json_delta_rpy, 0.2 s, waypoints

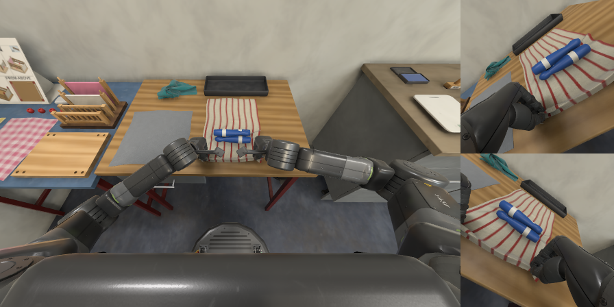R 412 -103 838, 5 9 -99, 100 0 5, 0, tips 15 39 125, 21 49 125, 4 48 125, -12 46 121, -27 49 109. L 422 105 817, 3 -7 -100, -100 0 -3, 0, tips 16 -37 125, 22 -50 126, 4 -48 126, -13 -47 122, -28 -49 109. Base. Head 0 54. Camera 87 0 1358, 54 0 -84, 0 -100 0

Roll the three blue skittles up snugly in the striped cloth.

{"right": {"position": {"x": -0.7, "y": -2.6, "z": 24.4}, "rotation": {"roll": 0.8, "pitch": 0.2, "yaw": 0.0}, "thumb": {"thumb_x": 2.2, "thumb_y": 16.9, "thumb_z": -6.3}, "index": {"index_x": -0.2, "index_y": -7.8, "index_z": -2.8}, "middle": {"middle_x": 0.3, "middle_y": -4.8, "middle_z": -2.5}, "ring": {"ring_x": 0.0, "ring_y": 0.8, "ring_z": 0.0}, "little": {"little_x": 0.2, "little_y": 0.5, "little_z": 0.0}}, "left": {"position": {"x": 7.1, "y": 0.7, "z": 22.8}, "thumb": {"thumb_x": 1.3, "thumb_y": -18.7, "thumb_z": -6.7}, "index": {"index_x": -1.9, "index_y": 10.2, "index_z": -3.8}, "middle": {"middle_x": 0.3, "middle_y": 4.1, "middle_z": -1.9}, "ring": {"ring_x": 0.0, "ring_y": 0.1, "ring_z": 0.0}, "little": {"little_x": 0.0, "little_y": 0.1, "little_z": 0.0}}, "base": {"forward": 0.7, "left": 0.1, "turn_left": 0.0}, "head": {"pan": 0.9, "tilt": -0.1}}
